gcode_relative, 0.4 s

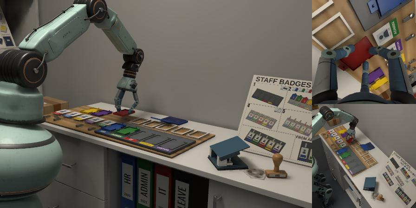R 508 47 63, -30 0 -95, -48 87 15, 44, tips 0 -34 147, 19 11 144, -27 21 146. Base. Camera -708 -1054 477, 78 58 -23, 60 -80 2

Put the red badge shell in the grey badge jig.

G91 G1 X-45.8 Y-68.6 Z15.5 A-0.3 B-0.1 C-1.6 S29.5
